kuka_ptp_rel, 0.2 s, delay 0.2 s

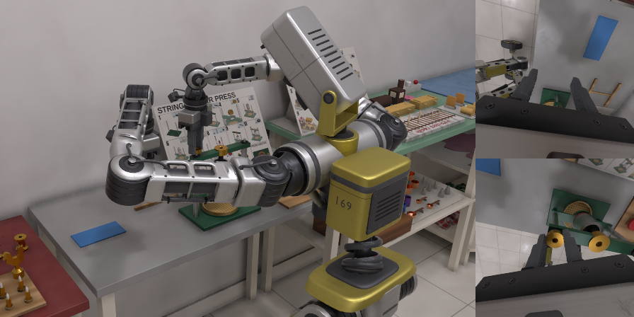R joints 121 -15 -110 57 -50 85 42, 428 129 239, 0 0 -100, 40 -92 0, 28. L joints 112 70 -92 109 103 -105 -53, 384 332 231, 0 0 -100, 100 -6 0, 59. Torso joints 323. Base. Camera -700 970 854, 68 -60 -42, -65 -76 3

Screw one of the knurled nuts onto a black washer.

R: PTP_REL {A1 1.81, A2 -0.43, A3 -2.74, A4 0.60, A5 3.31, A6 -1.44, A7 21.04}
R: GRIP(18.3)
